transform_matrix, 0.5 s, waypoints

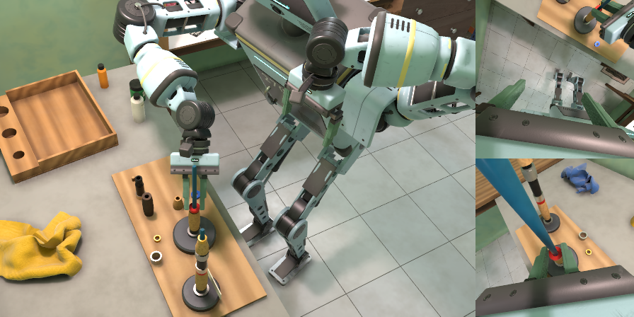R 526 111 147, 44 55 -71, 78 -63 0, 25. L 299 210 355, 0 0 -100, 0 -100 0, 110. Base. Camera 920 620 1061, -47 -46 -75, -75 66 7
right matrix: 0.441 0.780 0.445 0.526 0.554 -0.626 0.548 0.111 0.706 0.005 -0.708 0.147; gripper: 0.025
left matrix: 1.000 0.000 -0.001 0.299 0.000 -1.000 0.000 0.210 -0.001 0.000 -1.000 0.355; gripper: 0.110
base: 0.000 0.000 0.000

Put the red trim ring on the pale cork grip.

right matrix: 0.440 0.779 0.447 0.526 0.554 -0.627 0.547 0.111 0.706 0.007 -0.708 0.143; gripper: 0.044
left matrix: 1.000 0.000 0.000 0.299 0.000 -1.000 0.000 0.210 0.000 0.000 -1.000 0.356
